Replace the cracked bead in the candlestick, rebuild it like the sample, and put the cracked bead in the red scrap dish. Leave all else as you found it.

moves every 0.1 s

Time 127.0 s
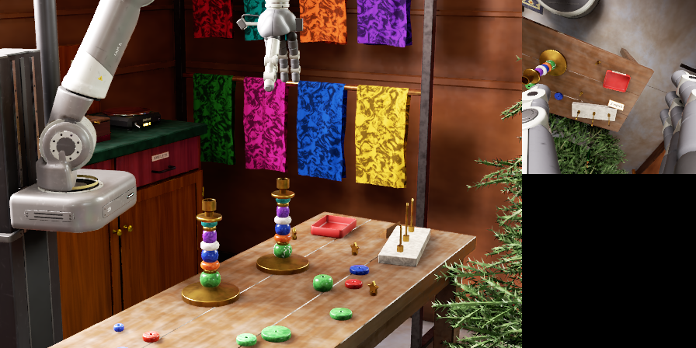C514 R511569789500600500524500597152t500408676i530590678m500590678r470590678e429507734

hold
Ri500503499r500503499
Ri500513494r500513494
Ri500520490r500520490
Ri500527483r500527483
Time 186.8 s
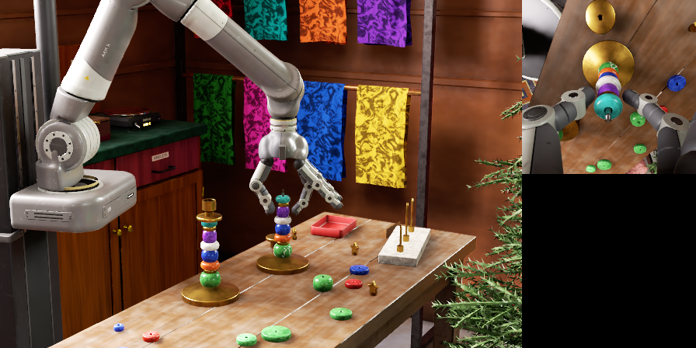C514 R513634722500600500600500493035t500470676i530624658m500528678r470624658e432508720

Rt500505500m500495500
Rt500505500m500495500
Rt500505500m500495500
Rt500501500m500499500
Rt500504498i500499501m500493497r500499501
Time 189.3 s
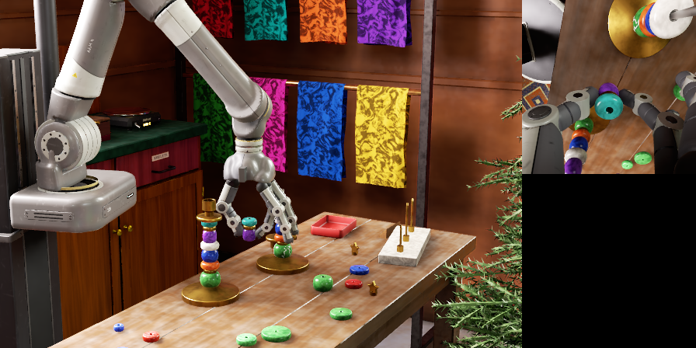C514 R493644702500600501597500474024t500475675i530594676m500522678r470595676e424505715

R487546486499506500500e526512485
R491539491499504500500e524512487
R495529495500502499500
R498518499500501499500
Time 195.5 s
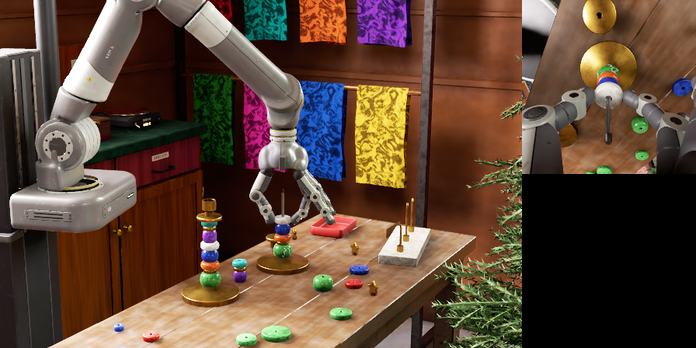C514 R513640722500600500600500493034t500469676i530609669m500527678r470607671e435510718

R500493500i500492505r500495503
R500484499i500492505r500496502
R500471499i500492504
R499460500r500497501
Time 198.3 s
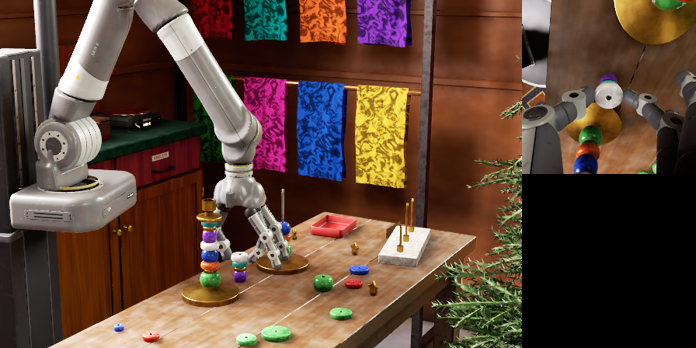C514 R488654697500600500595500468036t500469676i530594676m500528678r470596676e429507712

Rt500498500m500502500
Rt500497500m500503500
Rt500496500
Rt500497500i500502499m500502500r500502499
Ri500515492m500502500r500515492
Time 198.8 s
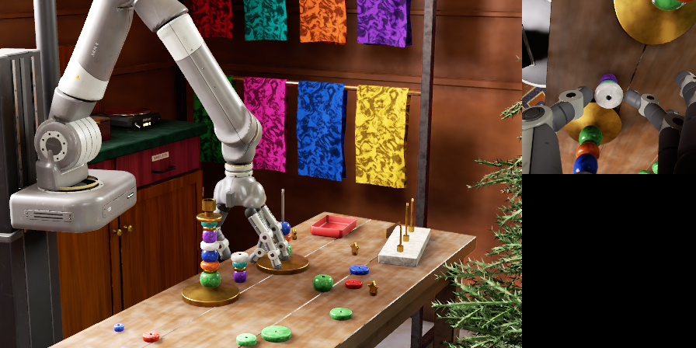C514 R488654697500600500595500468042t500466676i530594676m500531678r470596676e429507712

R500499500t500497500i500520489m500504500r500520488
R500490500i500520488r500520487
R501479501t500500501i500516489m500501500r500512491
R505469505500498500500t500501500i500510492m500499500r500509492
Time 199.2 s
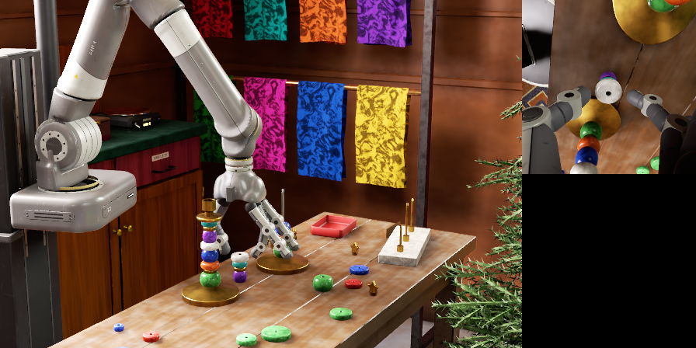C514 R488651697500600500595500468048t500463676i530616664m500535678r470617663e425506713

R510464510500495500500i500506495
R515463516500494501500i500503497r500505496
R519464520500493501500
R523466522500492500500
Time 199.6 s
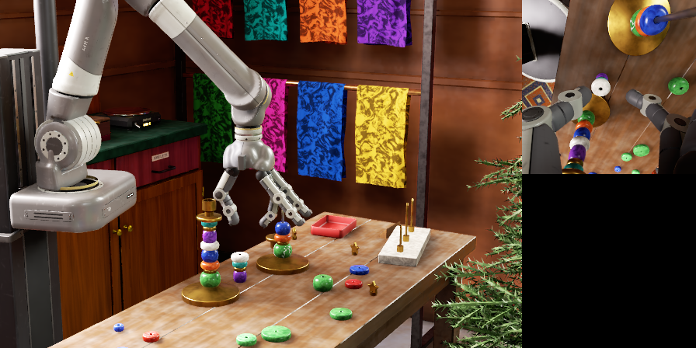C514 R493635703500600500597500475046t500464676i530623658m500534678r470620662e418503717

R524468524500492500500i500504496r500504496
R525470526500493501500i500503497
R526473526500493501500r500503497
R525478525500493500500r500505496
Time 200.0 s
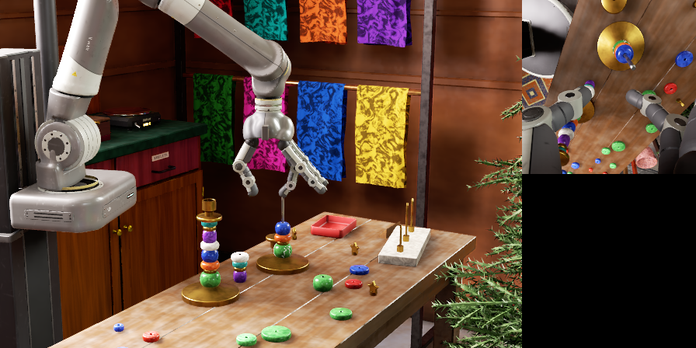C514 R506620715500600499599500488046t500464676i530620661m500534678r470621660e419503719

R522484522501495500500i500503497
R515494515501497500500r500503497
R509502508i500503497
R503503503i500503497
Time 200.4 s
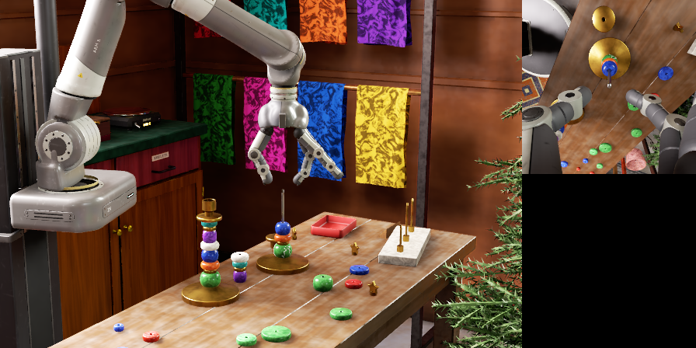C514 R513616722499600500600501493046t500464676i530619662m500534678r470625657e424505720

R500501500500500499500i500503497
Ri500503497
hold
Ri500505496
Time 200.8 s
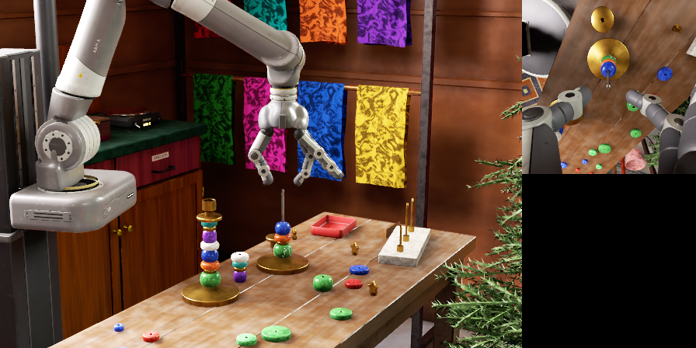C514 R513616722500600500600500493046t500464676i530616665m500534678r470625657e424505720

R500505500
R500513501
R500524501i500505496
R500533500i500504496
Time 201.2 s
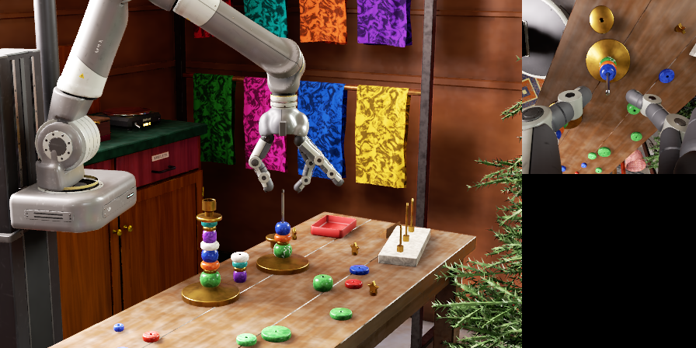C514 R513622722500600500600500493046t500464676i530621660m500534678r470625656e426506720

R499539499
R500540499i500504496
R499535500
R500527501i500504496
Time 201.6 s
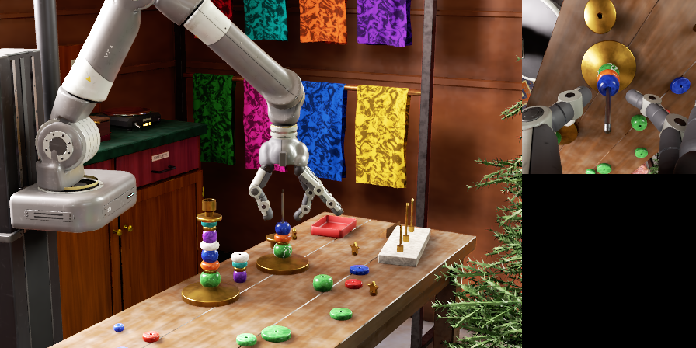C514 R513639722500600500600500493046t500464676i530621660m500534678r470625656e435510719

R499518500t500503499i500503498m500495499r500498502
R500511500t500502500i500504497m500498500r500500501
R500505500t500504500i500502498m500494499r500498502
Rt500499500i500502498m500501500r500500499
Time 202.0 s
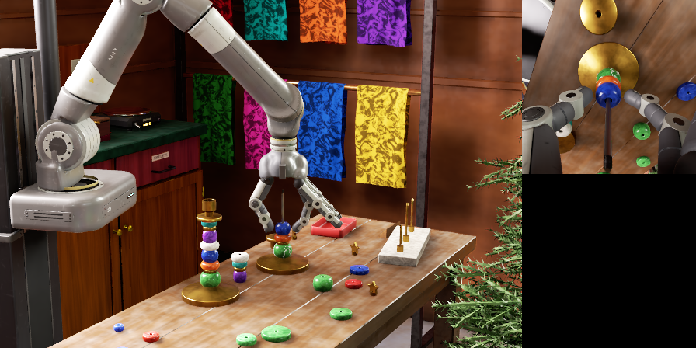C514 R513645722500600500600500493040t500466675i530624658m500530678r470624658e438511718

Rt500500501
Rt500503501m500497501r500502498
Rt500505500
Rt500506500
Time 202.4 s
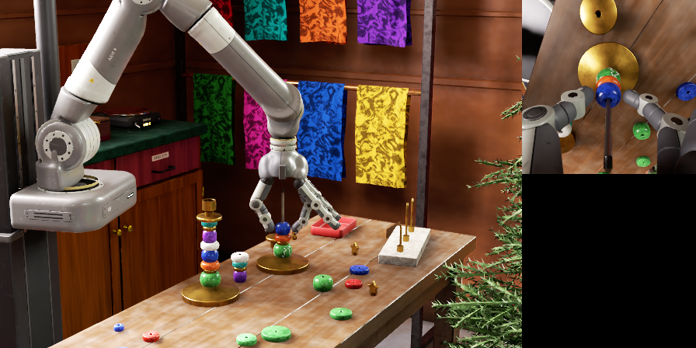C514 R513645722500600500600500493036t500469676i530622659m500528678r470621661e438511718

Rt500506500m500495500r500504496
Rt500501500m500498500
Rt500503499i500501498m500493498r500503497
Rt500507497i500498502m500487495r500499500
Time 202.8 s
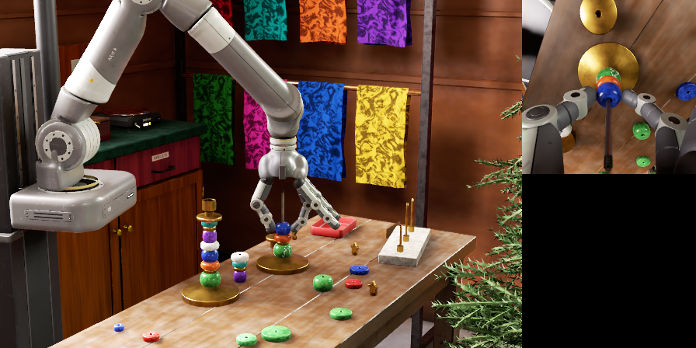C514 R513645722500600500600500493032t500471676i530621661m500526678r470620661e438511718

Rt500511496i500494505m500482494r500496503
Ri500493506m500484494r500494505
Rt500511497i500492506m500484495r500495503
Ri500493505r500497502
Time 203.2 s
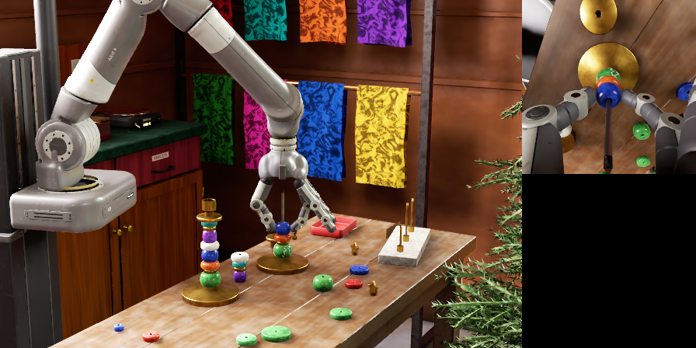C514 R513645722500600500600500493030t500472676i530611668m500525678r470610668e438511718

Ri500496503r500497502
Rr500494504
R500498500
R500494500
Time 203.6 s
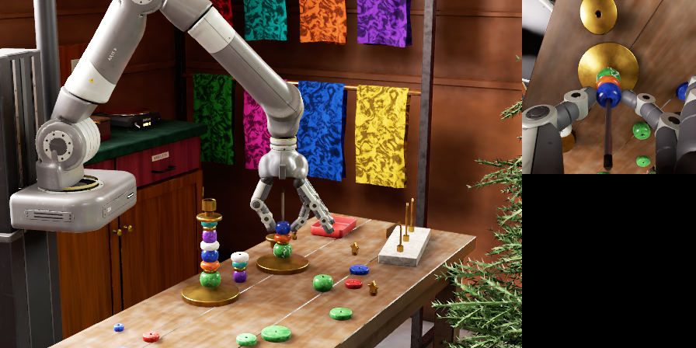C514 R513645722500600500600500493030t500472676i530608670m500525678r470606672e438511718

R500487500
R500475500
R500464500
R500457499
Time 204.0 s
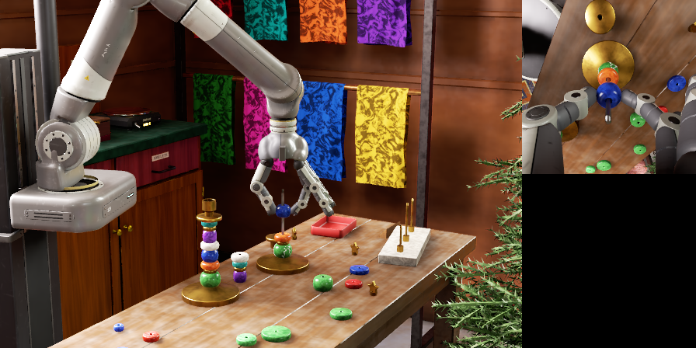C514 R513634722500600500600500493030t500472676i530609670m500525678r470604672e432508719

R500456500
R500458500
R500463501
R504474505
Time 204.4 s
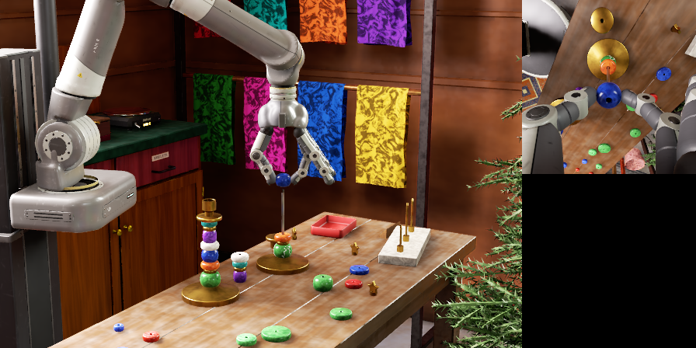C514 R513614723501600500600499493030t500472676i530609670m500525678r470604672e423505720

R509486512
R516502523500499501500
R522514531500498501500
R524523534500498500500
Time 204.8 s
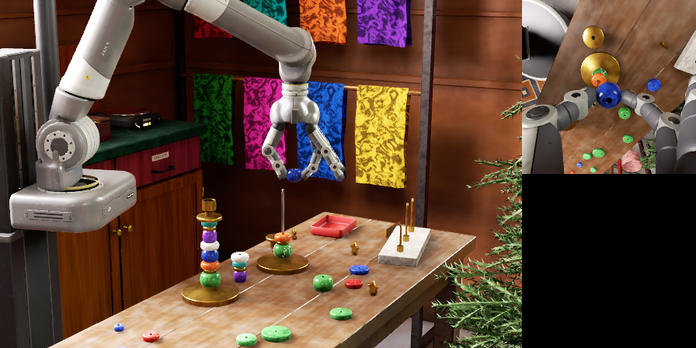C514 R521617733499600500600501495030t500472676i530609670m500525678r470604672e430507722

R524528534500498499500
R522531532500498499500
R521533530
R521535529500498499500
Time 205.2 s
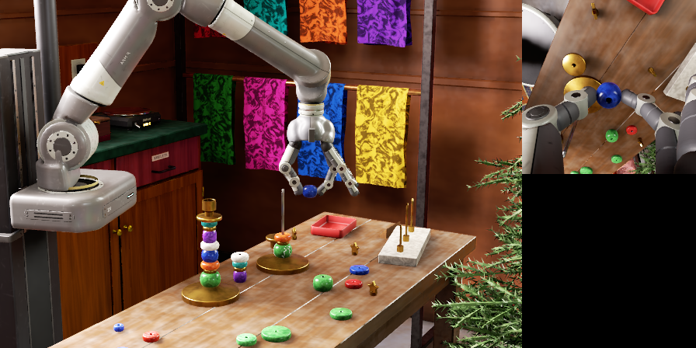C514 R531631747499600499600501498030t500472676i530609670m500525678r470604672e444515726

R519537527
R517539525501498499500
R516541522501498499500
R514543518501498499500
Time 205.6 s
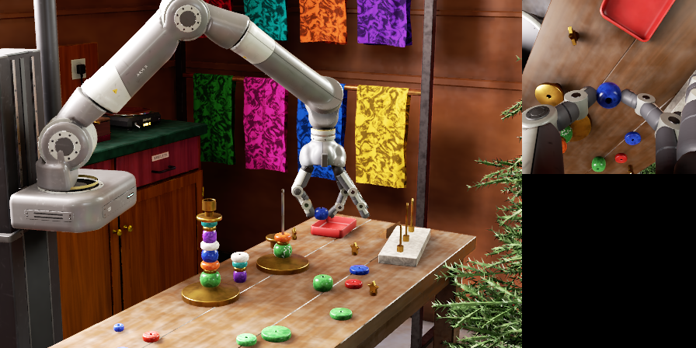C514 R538648758499600500600501501030t500472676i530609670m500525678r470604672e458526731

R511543515500498499500
R506536509
R503527504
R501516500
